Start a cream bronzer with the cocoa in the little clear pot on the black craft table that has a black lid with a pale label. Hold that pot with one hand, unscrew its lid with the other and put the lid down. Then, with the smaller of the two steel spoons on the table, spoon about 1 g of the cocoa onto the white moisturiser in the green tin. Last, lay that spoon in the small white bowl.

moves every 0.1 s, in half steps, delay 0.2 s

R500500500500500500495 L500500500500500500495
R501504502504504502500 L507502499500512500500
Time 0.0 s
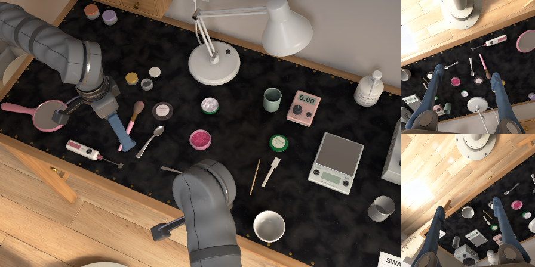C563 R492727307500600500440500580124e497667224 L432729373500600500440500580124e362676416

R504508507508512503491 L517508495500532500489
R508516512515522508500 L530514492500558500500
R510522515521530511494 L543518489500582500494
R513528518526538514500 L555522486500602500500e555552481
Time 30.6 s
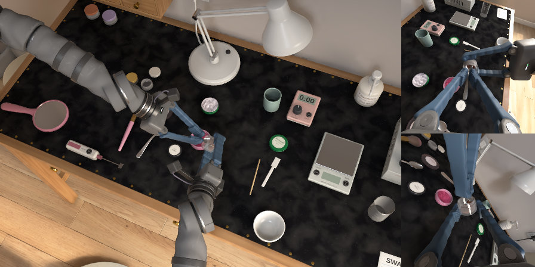C563 R493765379516536592553419523036e465744237 L483759378570569484478500402003e367678415

L477502504
L474502504
L470502505
L468498507
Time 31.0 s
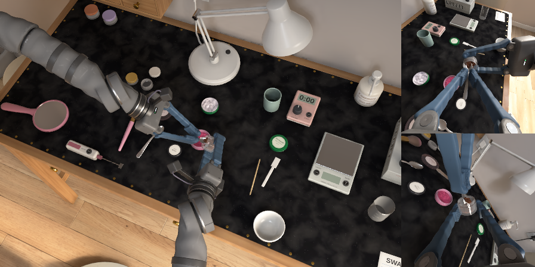C563 R493765379516536592553419523036e465744237 L480760379573567484478500402003e361680416

L467494505
L466488506
L463482506500502503500
L466486525
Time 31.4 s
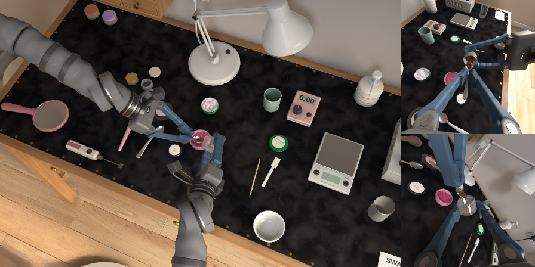C563 R493765379516536592553419523036e465744237 L475759380573567484478500402003e356680417

L474494549500502500500
L486506571499502498500
L498512582499502496500
L509514577499502496500e555414486
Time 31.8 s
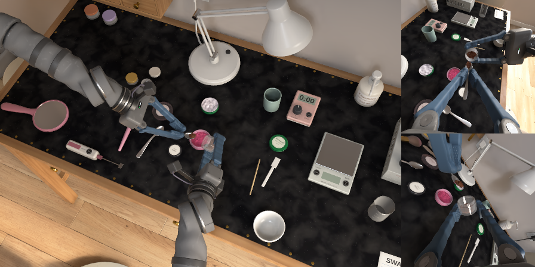C563 R493765379516536592553419523036e465744237 L471757383572567483477500403003e352677418

L515512572500500494500e571410480
L517510565502500496500e566430482
L515510559e545466487
L519516561500502497500e533498492
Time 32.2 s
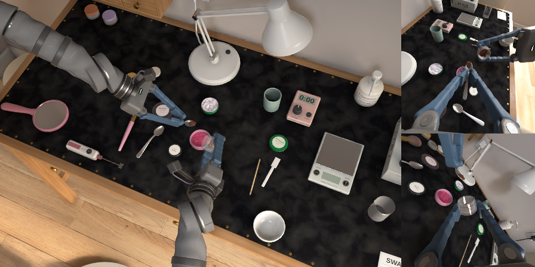C563 R493765379516536592553419523036e465744237 L471760394574565481476499403003e357667416

L524526567499502496500
L529534576499502496500e536536495
L530540580498502494500e534552496
L532546579499502493500e530568498
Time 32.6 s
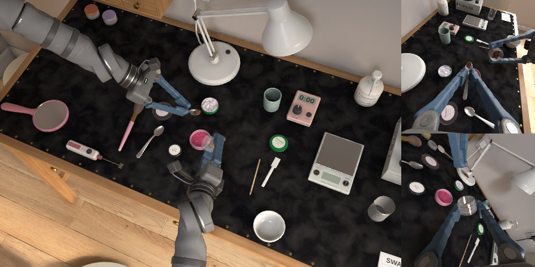C563 R493765379516536592553419523036e465744238 L474761403575564481476500403003e364663414

L529554576499502493500e524582497
L523562568499502493500e520596496
L519568561499502493500e515604492
L511560546e509588492
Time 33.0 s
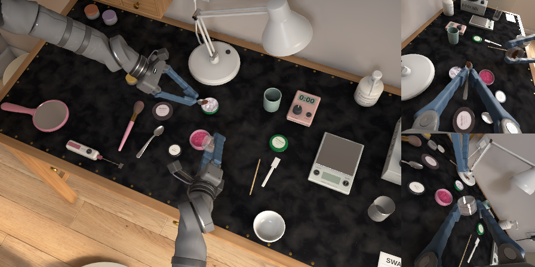C563 R493765379516536592553419523036e465744237 L480769416577561479474500404003e371675413

L507540529
hold
hold
hold
